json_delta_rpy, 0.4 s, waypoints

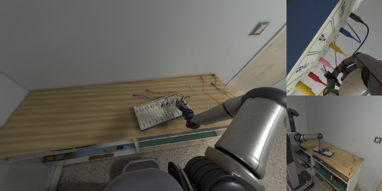R 474 -352 90, 70 -63 -34, 67 75 0, 1, tips 14 29 90, 16 47 91, 5 38 53, -8 36 47. Base. Head -8 52. Camera 125 -12 674, 61 -8 -79, -14 -99 0

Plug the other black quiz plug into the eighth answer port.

{"arm": {"position": {"x": -2.4, "y": 0.1, "z": -15.9}, "rotation": {"roll": -2.3, "pitch": -2.7, "yaw": 0.1}, "grip": 0.00, "thumb": {"thumb_x": 2.6, "thumb_y": 15.3, "thumb_z": -8.2}, "index": {"index_x": 3.6, "index_y": -15.1, "index_z": -11.0}, "middle": {"middle_x": 0.0, "middle_y": -0.4, "middle_z": 0.3}, "ring": {"ring_x": 0.0, "ring_y": 0.0, "ring_z": -0.1}}, "base": {"forward": 0.0, "left": -0.1, "turn_left": 0.0}}
